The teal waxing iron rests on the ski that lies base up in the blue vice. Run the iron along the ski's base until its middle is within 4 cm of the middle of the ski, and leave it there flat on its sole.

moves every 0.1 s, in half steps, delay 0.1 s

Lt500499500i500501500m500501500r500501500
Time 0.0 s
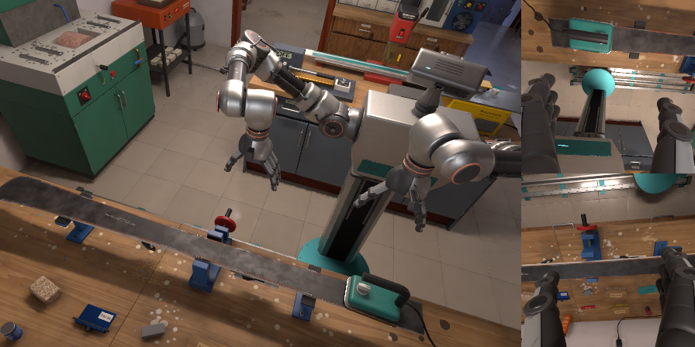C545 R509665414500600500596500472126t500425645i523574647m500574647r477574647e501611496 L592647372500600500404500528126t500576645i523426647m500426647r477426647e674603376

L501504498500494500500t500494500i500506500m500506500r500506500
L504512493500486500500t500488500i500512500m500512500r500512500
L505520487500476500500t500488500i500511500m500511500r500511500
L507526483500468500500t500490500i500511500m500511500r500511500
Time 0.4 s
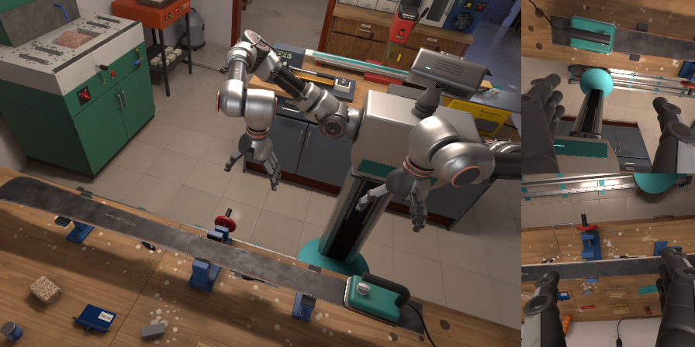C545 R509665414500600500596500472126t500425645i523574647m500574647r477574647e501611496 L593649371500600500402500518111t500566645i523437647m500437647r477437647e675604375

L508528482500466500500t500493500i500511500m500511500r500511500
L508528482500466500500t500495500i500511500m500511500r500511500
L508530482500464500500t500494500i500511500m500511500r500511500
L507530483500464500500t500493500i500511500m500511500r500511500
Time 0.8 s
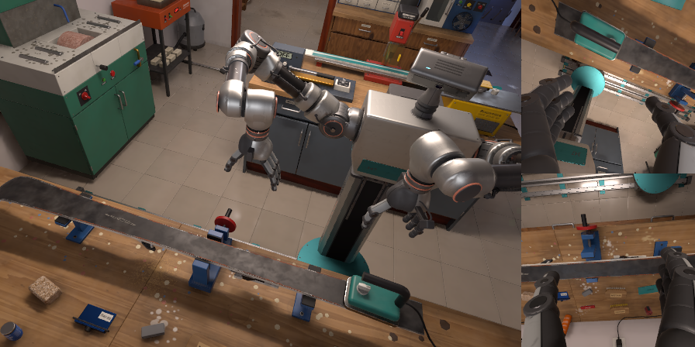C545 R509665414500600500596500472126t500425645i523574647m500574647r477574647e501611496 L595656367500600500400500491092t500559646i523449647m500449647r477449647e678606373

L508528482500466500500t500492499i500511500m500511500r500511500
L508528482500466500500t500491499i500511500m500511500r500511500
L508528482500464500500t500491500i500505500m500505500r500505500
L510528483500464500500t500490500i500505500m500505500r500505500
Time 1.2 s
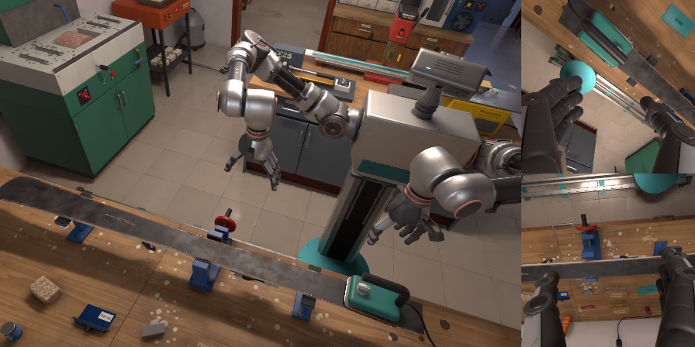C545 R509665414500600500596500472126t500425645i523574647m500574647r477574647e501611496 L597662363500600500407500464071t500550645i523461647m500461647r477461647e680607371

L507530483500466500500t500490500i500504500m500504500r500504500
L507530483500466500500t500490500e506500497
L508528482500466500500t500498499i500503499m500503499r500503499
L510528483500466500500t500487498i500509499m500509499r500509499
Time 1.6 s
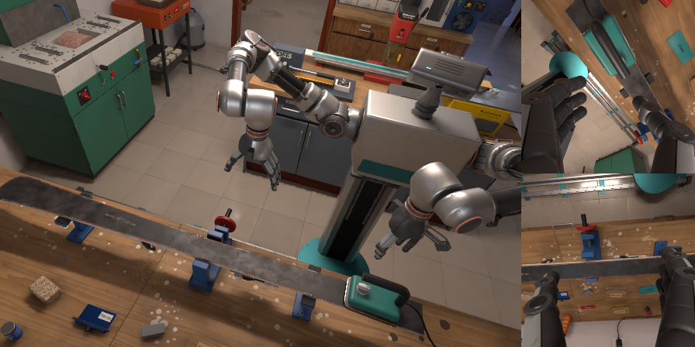C545 R509665414500600500596500472126t500425645i523574647m500574647r477574647e501611496 L599669359500600500419500441058t500540645i523465647m500465647r477465647e681608370

L508528482500464500500t500496500i500501500m500501500r500501500
L508528482500464500500t500490499i500504500m500504500r500504500
L508530482500466500500t500501500i500496500m500496500r500496500
L507528483498466499500t500502500i500497500m500497500r500497500
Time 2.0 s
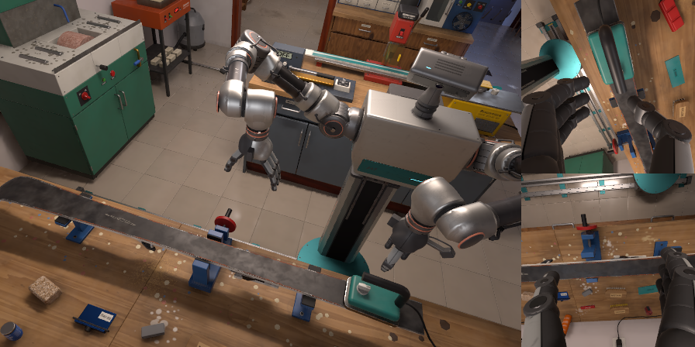C545 R509665414500600500596500472126t500425645i523574647m500574647r477574647e501611496 L600675355500600501438500421047t500533644i523468646m500468646r477468646e683610368

L507528483498464499500
L507528483500464500500
L507526483500470500500
L507520488500478500500
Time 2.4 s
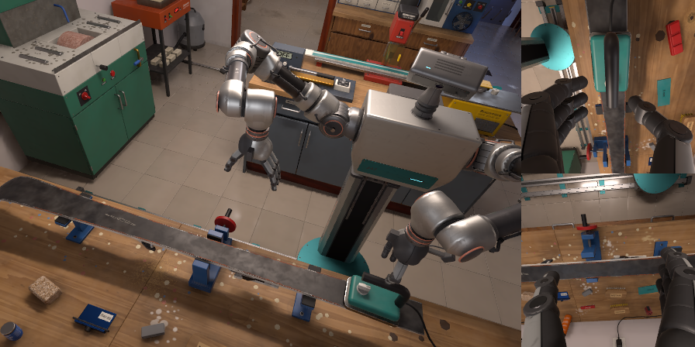C545 R509665414500600500596500472126t500425645i523574647m500574647r477574647e501611497 L602681351500600500461500408053t500536644i523466646m500466646r477466646e683611367

L504512493500486500500
hold
hold
hold
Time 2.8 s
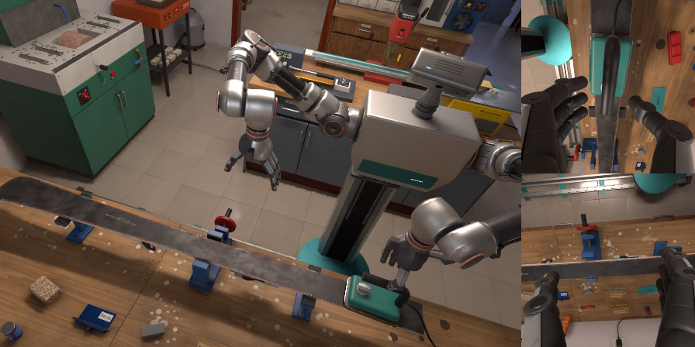C545 R509665414500600500596500472126t500425645i523574647m500574647r477574647e501611496 L603683351500600500467500406053t500536644i523466646m500466646r477466646e683612366

hold
L504516498t500497500i500503500m500503500r500503500
L505534496t500491500i500509500m500509500r500509500
L504546498t500488500i500512500m500512500r500512500
L503548499t500489500i500512500m500512500r500512500e499514495
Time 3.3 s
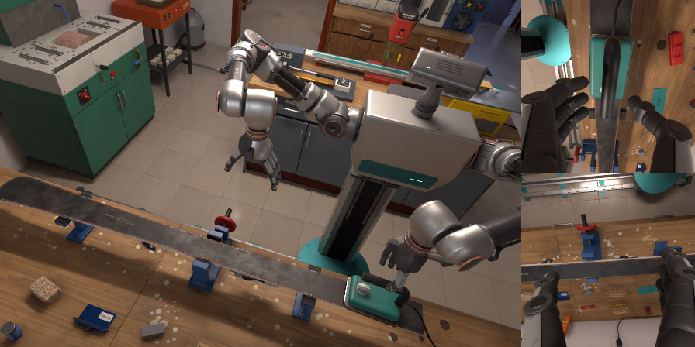C545 R509665414500600500596500472126t500425645i523574647m500574647r477574647e501611496 L603688350500600500467500406045t500532645i523470647m500470647r477470647e683615365

L503540499t500489500i500512500m500512500r500512500
L500526500499502502500t500498500i500501500m500501500r500501500
L500514500t500490498i500505499m500505499r500505499
L500504500500500500500t500499500i500501500m500501500r500501500
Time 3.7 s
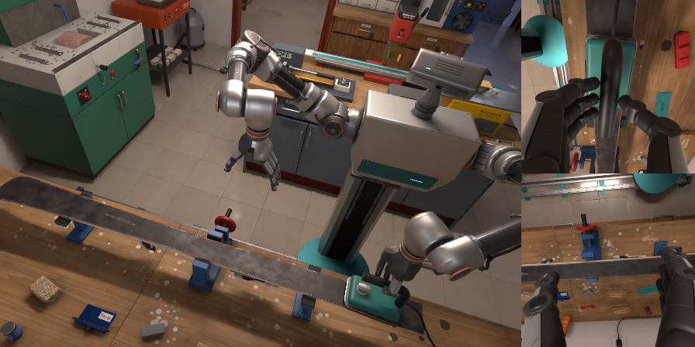C545 R509665414500600500596500472126t500425645i523574647m500574647r477574647e501611497 L603695350500600500466500406025t500523645i523480647m500480647r477480647e683617364

Lt500491498i500506499m500506499r500506499
Lt500484494i500509497m500509497r500510497
Lt500478491i500512496m500512496r500512496
hold
Lt500478491i500512496m500512496r500512496
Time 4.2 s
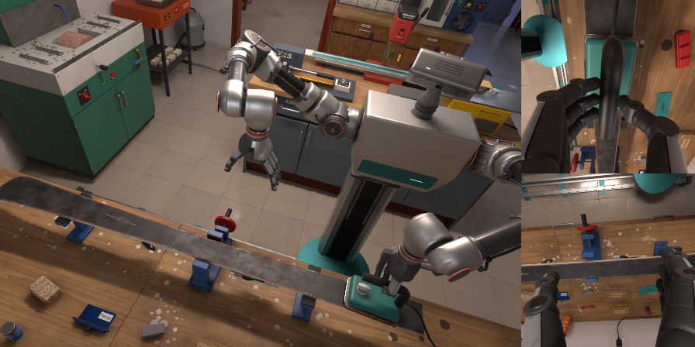C545 R509665414500600500596500472126t500425645i523574647m500574647r477574647e501611496 L603696350500600500466500406020t500520644i523482646m500482646r477482646e683617364

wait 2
L500500500 B500498500
B500493500
B500486500
B500479500
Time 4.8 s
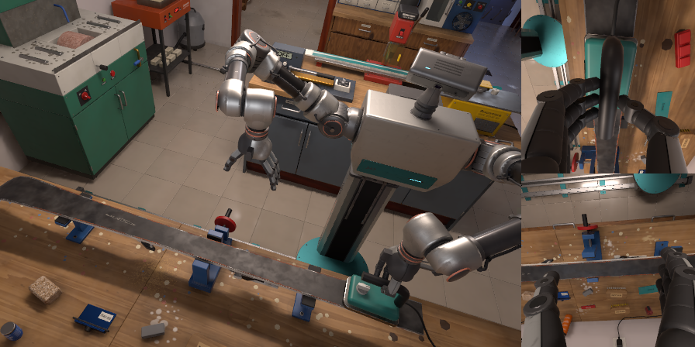C545 R507664414500600500596500472126t500425645i523574647m500574647r477574647e498611497 L602696350500600500466500406020t500520644i523482646m500482646r477482646e680617365

B500472500
B500465499
B499458499
B499453500
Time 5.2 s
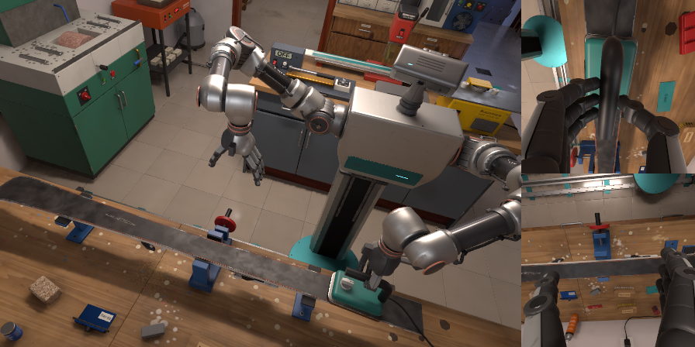C545 R492664419500600500596500472126t500425645i523574647m500574647r477574647e484611502 L587696355500600500466500406020t500520644i523482646m500482646r477482646e666617369

B500448500
B500444500
B500439500
B500436499
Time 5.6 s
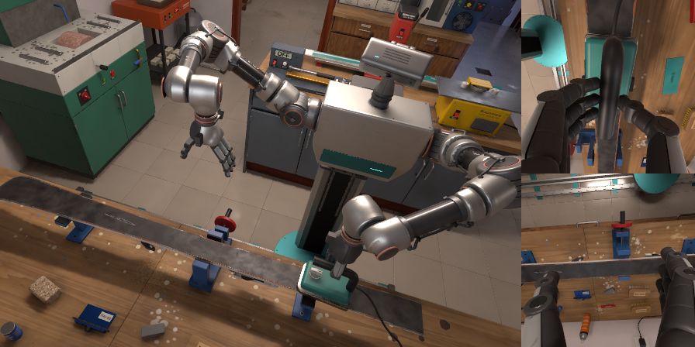C545 R468664426500600500596500472126t500425645i523574647m500574647r477574647e460611509 L563696362500600500466500406020t500520644i523482646m500482646r477482646e642617376

B499433499
B499431500
B500430500
B500430500
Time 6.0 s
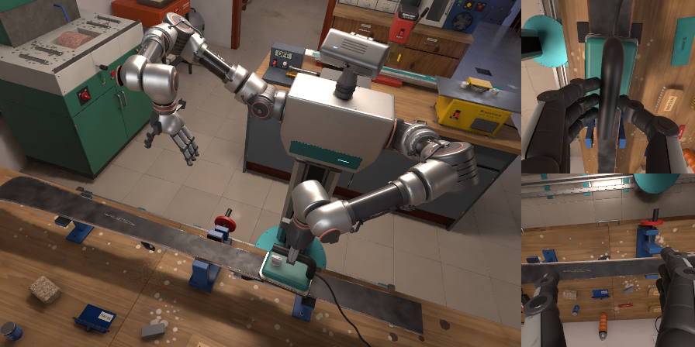C545 R438664435500600500596500472126t500425645i523574647m500574647r477574647e431611518 L533696371500600500466500406020t500520644i523482646m500482646r477482646e613617385

B500430500
B500431499
B500433499
B500435500
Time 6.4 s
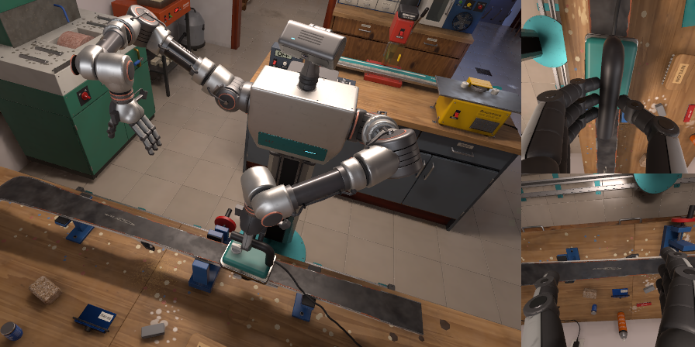C545 R409665444500600500596500471126t500425645i523574647m500574647r477574647e401611527 L503696380500600500466500406020t500520644i523482646m500482646r477482646e583617394

B499438500
B499443500
B501448500
B500452499
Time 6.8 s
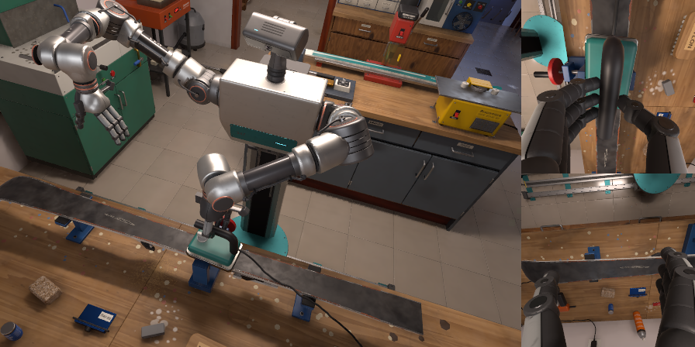C545 R384665452500600500596500471126t500425645i523574647m500574647r477574647e376611534 L478696388500600500466500406020t500520644i523482646m500482646r477482646e558617401

B499457499
B500464500
B500471500
B500477500
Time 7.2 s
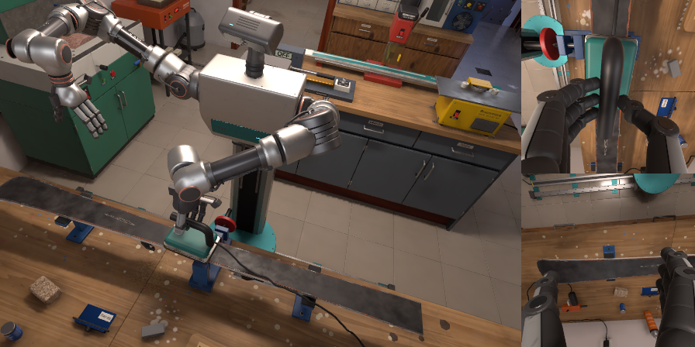C545 R367665457500600500596500471126t500425645i523574647m500574647r477574647e361611540 L462696393500600500466500406020t500520644i523482646m500482646r477482646e542617406

B500484500
B500492500
hold
hold
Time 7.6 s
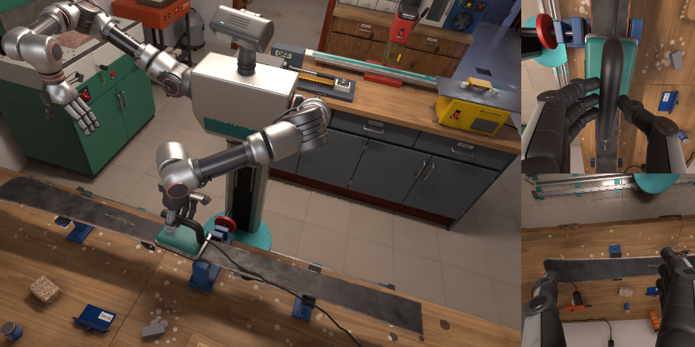C545 R363665458500600500596500471126t500425645i523574647m500574647r477574647e356611541 L458696394500600500466500406020t500520644i523482646m500482646r477482646e538617407

hold
hold
hold
L499500502
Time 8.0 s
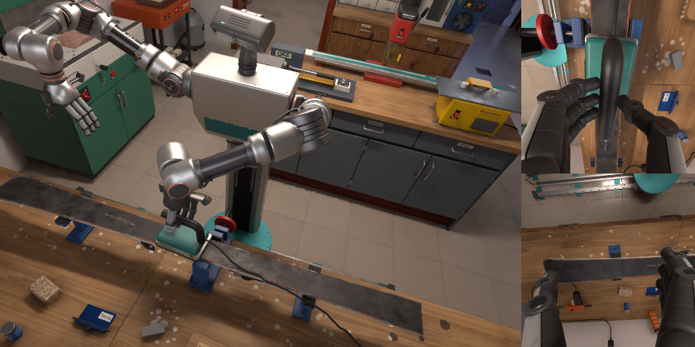C545 R364665458500600500596500471126t500425645i523574647m500574647r477574647e357611541 L458696394500600500466500406020t500520644i523482646m500482646r477482646e538617407

Lt500485494i500508497m500509497r500509497
L500498500t500495498i500502499m500503499r500503499
L499496502t500501500i500499500m500499500r500499500
L499494502t500501500i500499500m500498500r500498500
L500490500t500501500i500498500m500498500r500498500
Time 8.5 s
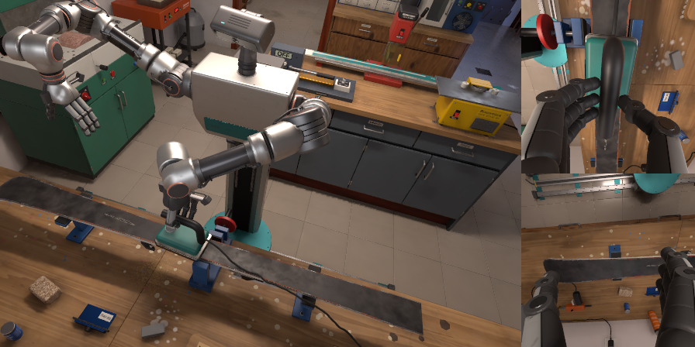C545 R364665458500600500596500471126t500425645i523574647m500574647r477574647e356611541 L458695394500600500466500406024t500522645i523481646m500481647r477480647e538616408

L500478500t500502500i500497500m500497500r500497500
L502464501t500506500i500493500m500493500r500493500
L504446505t500512500i500488500m500488500r500488500
L510430510t500515500i500485500m500485500r500485500
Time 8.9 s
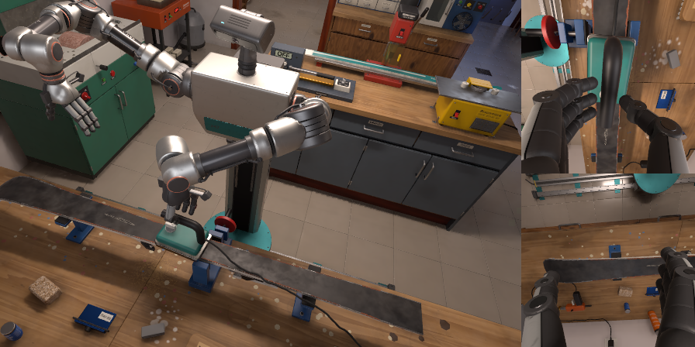C545 R364665458500600500596500471126t500425645i523574647m500574647r477574647e356611541 L459687394500600500466500406035t500527645i523475647m500474647r477474647e539613409

L525424521r500489500
L537426533
L543438538
L543454538
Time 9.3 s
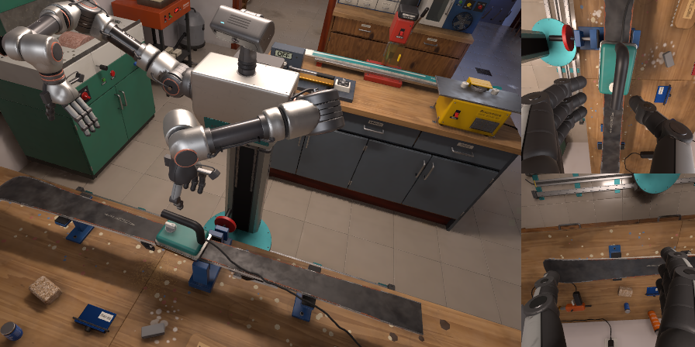C545 R364665458500600500596500471126t500425645i523574647m500574647r477574647e356611541 L466672401500600500466499406057t500538645i523464646m500464647r477464647e548604413

L533468531
L523480520
L510492510e511488509
L502498504
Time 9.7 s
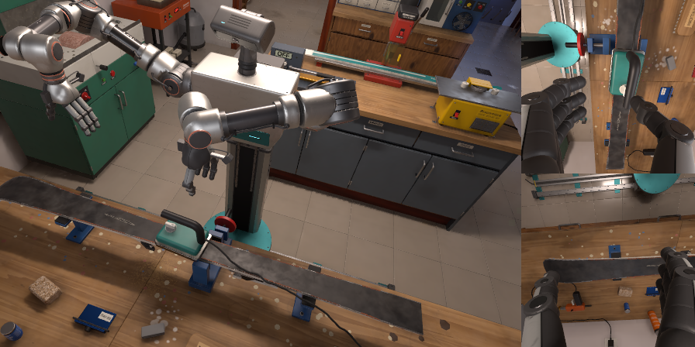C545 R364665458500600500596500471126t500425645i523574647m500574647r477574647e356611541 L471667406500600500466500406058t500538645i523464646m500463646r477464647e554600415

hold
hold
hold
hold
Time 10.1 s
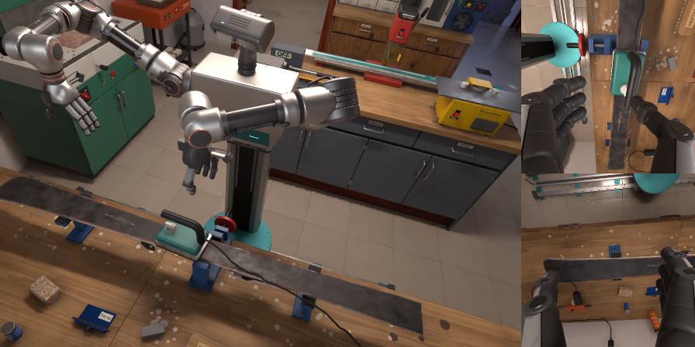C545 R364665458500600500596500471126t500425645i523574647m500574647r477574647e356611541 L471667406500600500466500406058t500538645i523464646m500463646r477464647e554600415

hold
hold
hold
hold
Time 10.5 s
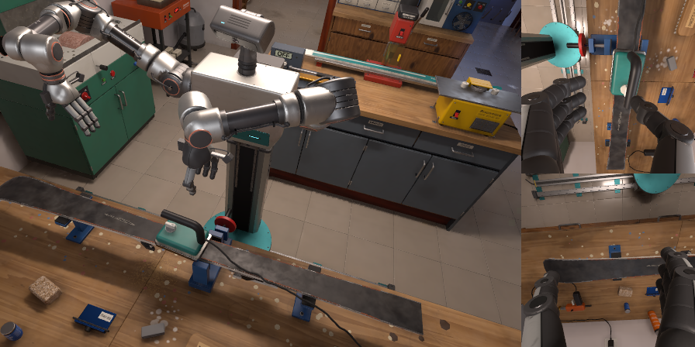C545 R364665458500600500596500471126t500425645i523574647m500574647r477574647e356611541 L471667406500600500466500406058t500538645i523464646m500463646r477464647e554600415

done
